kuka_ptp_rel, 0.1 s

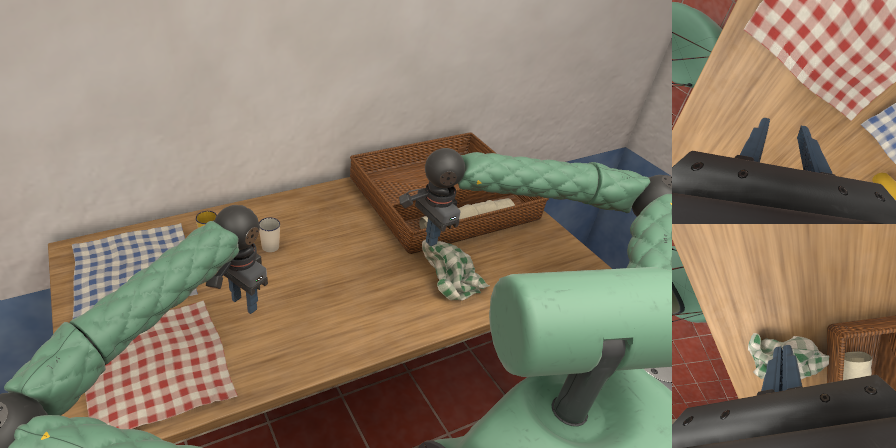R joints 93 60 -84 122 -85 96 -26, 644 -268 145, 0 0 -100, 100 -2 0, 1. L joints 92 52 -86 118 93 -94 -4, 679 210 124, 0 0 -100, 94 34 0, 40. Torso joints 532. Base. Camera -130 466 1019, 67 -40 -63, -48 -87 4

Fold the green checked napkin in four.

R: GRIP(1.7)
